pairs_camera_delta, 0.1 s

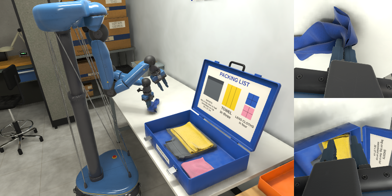R 119 -75 1409, 45 72 53, 80 -59 10, 32. L 17 68 1685, 11 83 54, -74 43 -52, 6. Base. Camera 850, -7 -90 -43

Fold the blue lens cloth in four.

R: position x=+0 y=+0 z=+0 | L: position x=-3 y=+17 z=-4 rotation rx=-1.8 ry=-0.7 rz=-0.6 grip=-2 | base forward=+0 left=+0 turn_left=+0.0
